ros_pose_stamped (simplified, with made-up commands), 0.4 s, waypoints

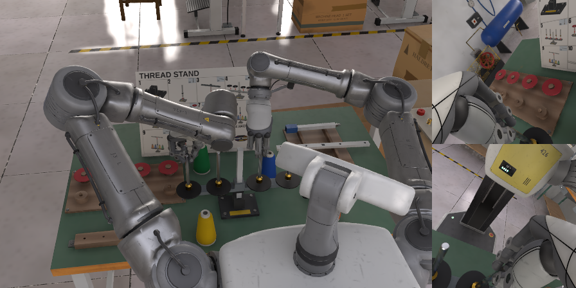R 558 -25 225, 0 -1 -100, -97 24 0, 3, tips 17 40 135, 26 57 136, 7 60 135, -11 43 71. L 555 185 226, -1 1 -100, -52 -85 0, 1, tips 17 -41 134, 26 -57 135, 7 -60 135, -11 -44 71. Base. Camera -358 210 1028, 76 -9 -64, -12 -99 -1
right_pose: {position: {x: 0.5577, y: -0.0254, z: 0.2248}, orientation: {x: 0.615, y: -0.789, z: 0.003, w: 0.001}}
right_gripper: {position: 0.0028}
right_thumb: {thumb_x: 0.0167, thumb_y: 0.0398, thumb_z: 0.1346}
right_index: {index_x: 0.0258, index_y: 0.0573, index_z: 0.1360}
right_middle: {middle_x: 0.0066, middle_y: 0.0604, middle_z: 0.1354}
right_ring: {ring_x: -0.0106, ring_y: 0.0431, ring_z: 0.0713}
left_pose: {position: {x: 0.5546, y: 0.1853, z: 0.2255}, orientation: {x: -0.963, y: 0.271, z: 0.004, w: 0.002}}
left_gripper: {position: 0.0013}
left_thumb: {thumb_x: 0.0170, thumb_y: -0.0410, thumb_z: 0.1342}
left_index: {index_x: 0.0256, index_y: -0.0567, index_z: 0.1354}
left_middle: {middle_x: 0.0066, middle_y: -0.0603, middle_z: 0.1352}
left_ring: {ring_x: -0.0107, ring_y: -0.0437, ring_z: 0.0708}
base: {forward: 0.0000, left: 0.0000, turn_left: 0.000}

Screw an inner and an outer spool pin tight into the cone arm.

right_pose: {position: {x: 0.5570, y: -0.0263, z: 0.2244}, orientation: {x: 0.453, y: -0.891, z: 0.003, w: 0.001}}
right_gripper: {position: 0.0007}
right_thumb: {thumb_x: 0.0178, thumb_y: 0.0479, thumb_z: 0.1315}
right_index: {index_x: 0.0247, index_y: 0.0551, index_z: 0.1340}
right_middle: {middle_x: 0.0066, middle_y: 0.0536, middle_z: 0.1332}
right_ring: {ring_x: -0.0106, ring_y: 0.0431, ring_z: 0.0668}
left_pose: {position: {x: 0.5548, y: 0.1860, z: 0.2256}, orientation: {x: -0.891, y: 0.453, z: 0.003, w: 0.000}}
left_gripper: {position: 0.0000}
left_thumb: {thumb_x: 0.0175, thumb_y: -0.0495, thumb_z: 0.1317}
left_index: {index_x: 0.0250, index_y: -0.0545, index_z: 0.1346}
left_middle: {middle_x: 0.0066, middle_y: -0.0570, middle_z: 0.1342}
left_ring: {ring_x: -0.0107, ring_y: -0.0437, ring_z: 0.0656}
base: {forward: -0.0002, left: -0.0008, turn_left: 0.000}
